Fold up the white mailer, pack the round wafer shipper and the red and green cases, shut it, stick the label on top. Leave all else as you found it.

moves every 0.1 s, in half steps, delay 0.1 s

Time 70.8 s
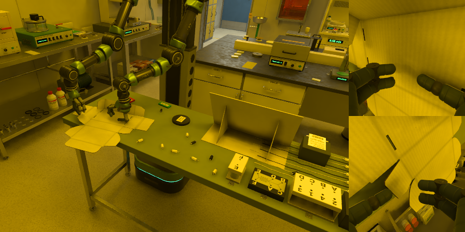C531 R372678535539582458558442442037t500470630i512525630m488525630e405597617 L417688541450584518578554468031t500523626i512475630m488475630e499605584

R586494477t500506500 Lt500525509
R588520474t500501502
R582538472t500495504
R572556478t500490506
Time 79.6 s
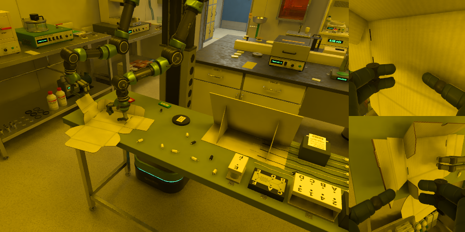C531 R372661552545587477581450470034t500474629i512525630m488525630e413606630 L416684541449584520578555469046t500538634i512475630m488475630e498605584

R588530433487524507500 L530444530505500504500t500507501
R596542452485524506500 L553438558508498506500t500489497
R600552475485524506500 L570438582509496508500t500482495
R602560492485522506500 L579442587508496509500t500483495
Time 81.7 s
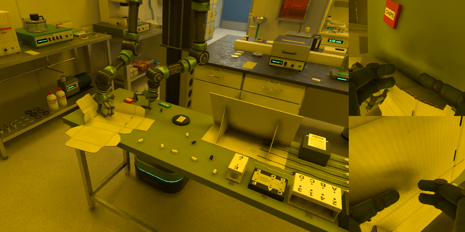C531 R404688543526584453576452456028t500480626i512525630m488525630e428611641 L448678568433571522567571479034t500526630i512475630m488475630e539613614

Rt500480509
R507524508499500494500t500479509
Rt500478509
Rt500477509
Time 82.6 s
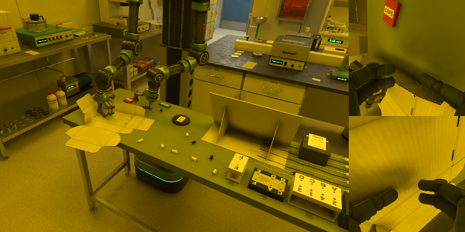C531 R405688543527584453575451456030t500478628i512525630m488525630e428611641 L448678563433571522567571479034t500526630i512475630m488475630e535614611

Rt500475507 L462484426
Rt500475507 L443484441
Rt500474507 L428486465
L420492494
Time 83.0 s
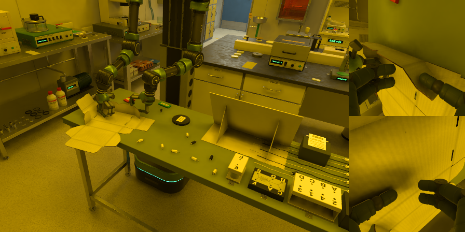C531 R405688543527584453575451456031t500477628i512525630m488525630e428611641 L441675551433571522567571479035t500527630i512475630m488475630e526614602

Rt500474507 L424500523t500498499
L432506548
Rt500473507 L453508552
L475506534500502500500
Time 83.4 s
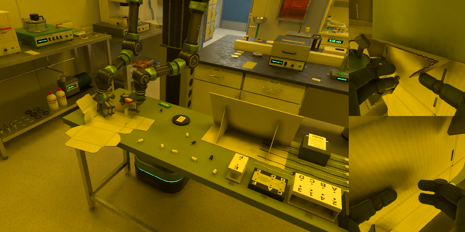C531 R405688543527584453575451456031t500477628i512525630m488525630e428611641 L429675556433571522568571478034t500526629i512475630m488475630e521613600

L491504514
hold
Rt500473507 L500490497
L505468491
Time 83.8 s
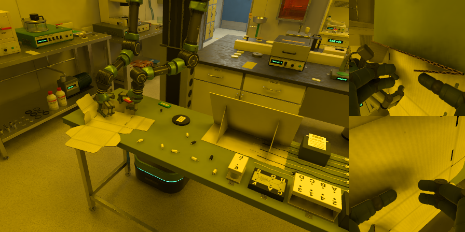C531 R405688543527584453575451456031t500476628i512525630m488525630e428611641 L427676558433571522567571478033t500526629i512475630m488475630e521613600

L511452496
Rt500472507 L520444511
L527460537t500500501
L531484566
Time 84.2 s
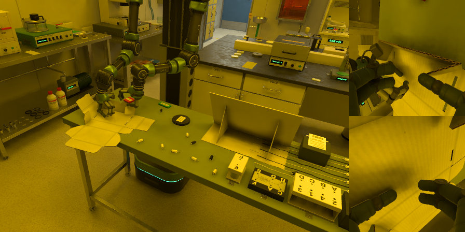C531 R405688543527584453575451456031t500476628i512525630m488525630e428611641 L429669558433571522567571478033t500525629i512475630m488475630e523613601

L524518569t500501500
L515550545
L501556508
L491540480
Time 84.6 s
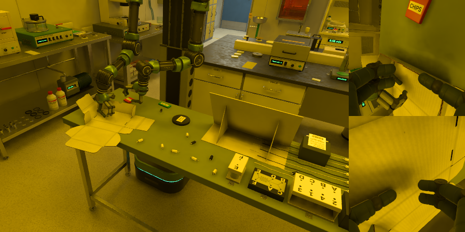C531 R405687543527584452575451456032t500476628i512525630m488525630e428611641 L434670569433571522567571478034t500526629i512475630m488475630e531614607

Rt500472506 L485518462
L484508456
L486506463
L490504477
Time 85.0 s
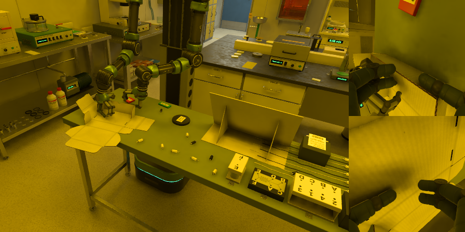C531 R405688543527584452575451456032t500476627i512525630m488525630e428611641 L432675563433571522567571478034t500526629i512475630m488475630e527614604

Rt500472507 L495502491t500500501
hold
hold
Rt500473507 L500494513
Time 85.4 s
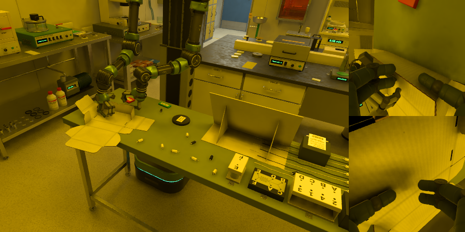C531 R405688543527584452575451456032t500475627i512525630m488525630e428611641 L432675562433571522567571478034t500526630i512475630m488475630e526614603

L504484527
L504456524
L502436501
L505448455498500493500
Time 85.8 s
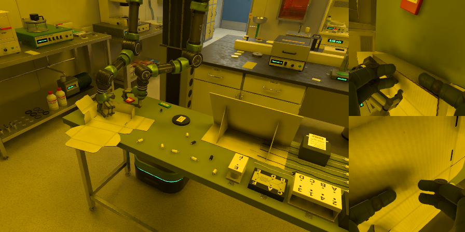C531 R405688543527584452575451456032t500476627i512525630m488525630e428611641 L433670565433571522567571478034t500526630i512475630m488475630e529614605

L512478412496500486500
L518510386497500482500
Rt500474507 L520530380495500481500
L521542383495500481500
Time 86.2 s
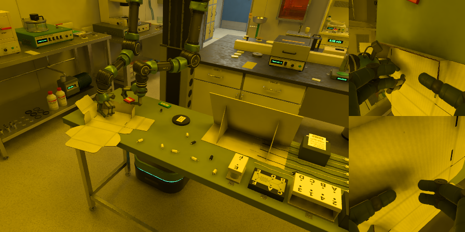C531 R405688543527584452575451456032t500476627i512525630m488525630e428611641 L435667550438576520572565477034t500526630i512475630m488475630e520613597

L521548386494500482500
L521550386494498482500
L522552387492498481500
L522550387492498481500
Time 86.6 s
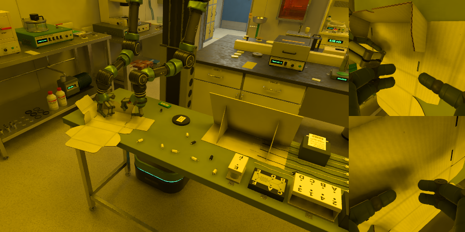C531 R405688543527584453575451456032t500476627i512525630m488525630e428611641 L439674532446582519578557475034t500526630i512475630m488475630e514610588

L522546394492500481500
L512540428
L501536467
Rt500474508 L494534495
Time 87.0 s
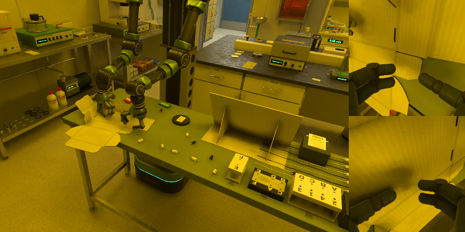C531 R405688543527584453575451456032t500476627i512525630m488525630e428611641 L443684512455588515584548473034t500526630i512475630m488475630e505604573

L487528503
Rt500475508 L482520506
L477510507
L472504509t500501500
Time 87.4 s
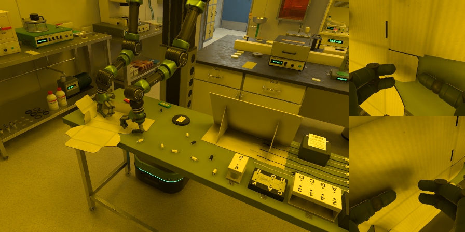C531 R405688543527584453575451456032t500476627i512525630m488525630e428611641 L441688512455588515584547473033t500525629i512475630m488475630e502602572

L471502510
L478504508500500500500
L484504507
L485496506
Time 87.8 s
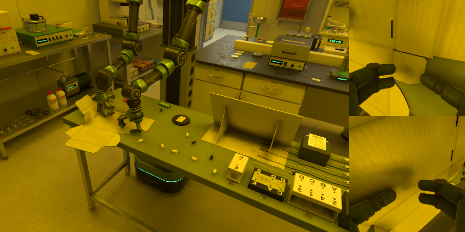C531 R405688543526584453576451456032t500476627i512525630m488525630e428611641 L439688513456589514584546473037t500529629i512475630m488475630e501601572

L485486506t500496501
Rt500476508 L482470506t500494500
L478456508t500492499
L466444513t500490498
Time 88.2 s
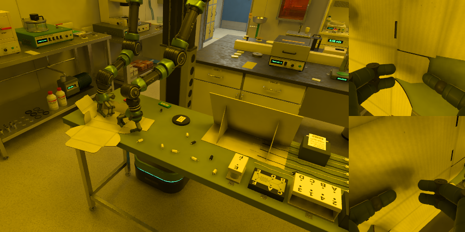C531 R405688543526584453575451456032t500476627i512525630m488525630e428612641 L438685513456589514585546473040t500533631i512475630m488475630e501602572

L449442518t500488497
L430462526t500487497
L414490530t500488497
Rt500477508 L411520531t500494500
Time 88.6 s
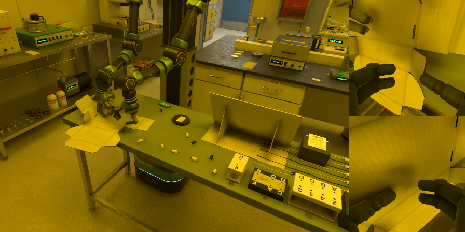C531 R405687543526584452576451456033t500475628i512525630m488525630e428611641 L430674516456589514585546473028t500521626i512475630m488475630e497601573

L418538528t500502503
L429552524t500507506
L446554518500500500500t500504505i500504500m500504500
L486520504496500492500t500502502
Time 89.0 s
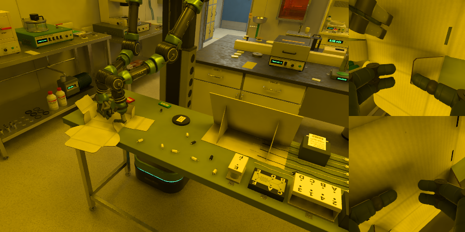C531 R405688543527584453575451456031t500477627i512525630m488525630e428612641 L416681521456589514584546473027t500519628i512475630m488475630e486593569

L530488491494500482500t500497499i500502499m500502499
Rt500475508 L555478483494500479500t500493497i500505498m500505498
L565490480495500483500t500489494i500507497m500507497
L566504479496500486500t500490495i500507497m500507497
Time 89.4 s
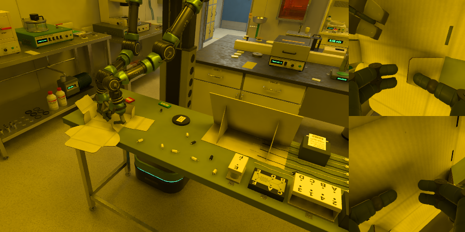C531 R405688543527584453575451456031t500477627i512525630m488525630e428611641 L419681520463592512588539472021t500517628i512479630m488479630e487594570

L563508479496500489500t500494498i500505499m500505499
Rt500474507 L544506487498500490500t500497500i500504500m500504500
Lt500498500i500504500m500504500
Lt500509505i500499503m500499503
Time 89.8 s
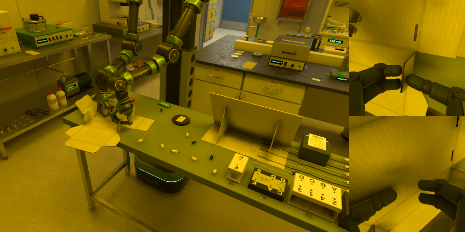C531 R405688543527584453575451456031t500476627i512525630m488525630e428611641 L431682516470595510590531471004t500507624i512486628m488486628e492598571

Lt500502505i500500503m500500503
Lt500501505i500502503m500502503
Li500504501m500504501
Lt500496501i500505500m500505500
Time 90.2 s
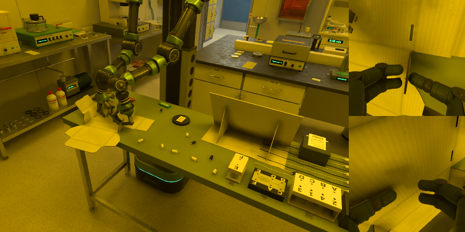C531 R405688543527584453575451456032t500476627i512525630m488525630e428611641 L431682516471595510591530471006t500510629i512487631m488487631e492598571

Lt500496500i500505500m500505500
Li500505500m500505500
Lt500498498i500501499m500501499
Lt500494495i500504497m500504497
Lt500490492i500506495m500506495
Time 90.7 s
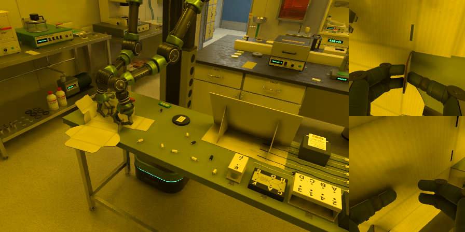C531 R405688543527584453575451456032t500476627i512525630m488525630e428611641 L431681516471595509591531471000t500508630i512491631m488491631e492598571

Lt500490492i500508495m500508495
L499498502499500502500t500490494
L501494508493500502500
L503488518486500504500
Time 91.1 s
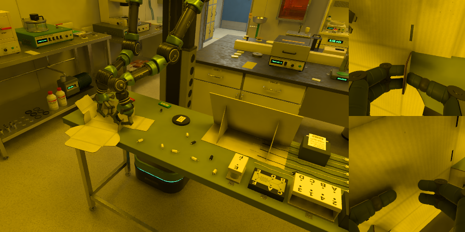C531 R405688543527584453575451456032t500476627i512525630m488525630e428611641 L431682516471595509591531471000t500506628i512492630m488491630e493599572

L506488528482500506500t500491494
L506488533479500506500
L508492538479500506500
Rt500474508 L508494538479500506500
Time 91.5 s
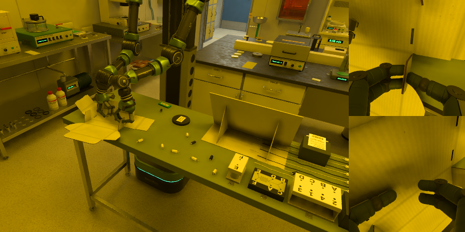C531 R405688543527584453575451456031t500476627i512525630m488525630e428612641 L432680520467594498589530467000t500506629i512491631m488491630e500605582

L508498538482500506500
L507500536482500506500
L507506536482500506500
L508512538479500506500i500509493
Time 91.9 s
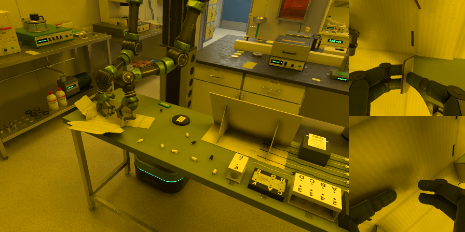C531 R405688544526584453575452455032t500476627i512525630m488525630e429612642 L433679526463592487588530464000t500506629i512491632m488492630e507609590

Rt500475508 L508520538481500505500
L507526536482502506500
L506532533482502506500t500493496m500507497
L503536531482502506500
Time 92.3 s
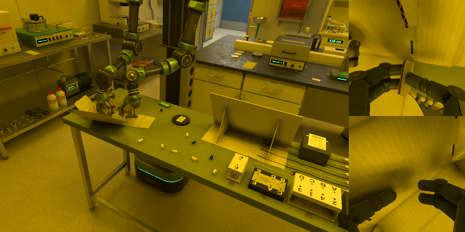C531 R405688544526584453575452455032t500476627i512525630m488525630e428611641 L435680530460588475587529460000t500505626i512490632m488491629e514612597

L504540527482500506500t500494499i500511492m500508497
L502542523483500505500
Rt500476508 L500534513489502504500
hold
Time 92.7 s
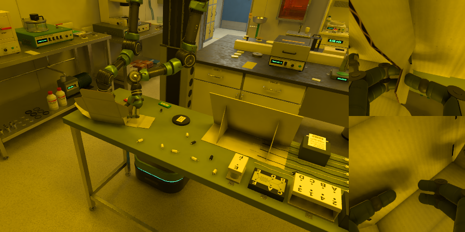C531 R405688544526584453575451456032t500476627i512525630m488525630e428611641 L436685535457583464586527457000t500504626i512490632m488490630e519613601

L496518499500502500500
Rt500477508 Lt500496500i500512491m500509496
hold
hold
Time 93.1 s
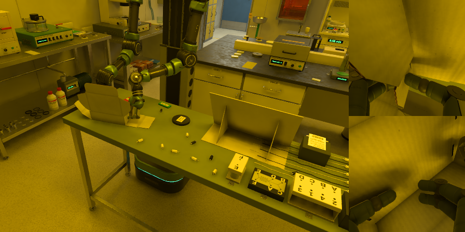C531 R405688544526584453575451456032t500476627i512525630m488525630e428611641 L436685536456582463586527456000t500505626i512490632m488490630e519613601

L493508492
R503526503 L493502489
R501516498 L493502489
R501504496t500478508
